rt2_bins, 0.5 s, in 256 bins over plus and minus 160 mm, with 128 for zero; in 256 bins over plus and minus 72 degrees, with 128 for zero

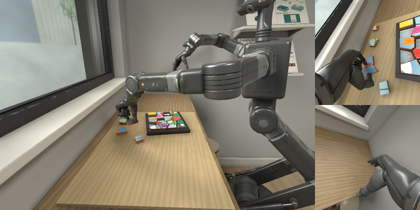R 485 -177 255, 0 -1 -100, 97 -26 0, 96, tips 15 -12 123, 21 106 124, 4 106 125, -13 107 122, -28 104 102. L 523 420 88, 0 1 -100, -92 39 0, 17, tips 17 -24 107, 17 -68 108, 6 -44 63, -10 -41 57, -22 -41 51. Base. Camera 94 1006 395, 42 -85 -31, -90 -43 -3

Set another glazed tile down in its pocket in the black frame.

0 128 128 128 128 128 128 0 128 128 128 128 128 128 128 128 128 128 128 128 128 128 128 112 90 128 128 128 57 249 128 128 128 128 128 128 128 127 127 128 127 127 128 127 127 128 128 128
